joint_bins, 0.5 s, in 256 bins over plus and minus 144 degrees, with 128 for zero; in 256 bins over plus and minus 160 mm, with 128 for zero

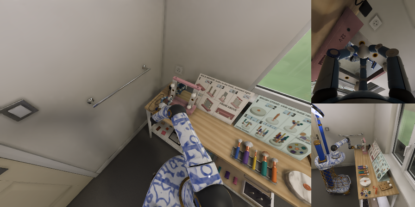R joints -33 81 17 77 43 -87 -42, 663 308 88, 98 -18 1, 3 25 97, 29, tips 0 -22 146, 21 12 145, -18 11 146. Torso joints 562. Base. Head 22 50. Camera 12 180 802, 60 24 -76, 38 -93 0

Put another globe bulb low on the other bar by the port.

128 129 128 126 128 129 128 25 128 128 128 128 128 128 128 128 128 128 128 128 128 128 128
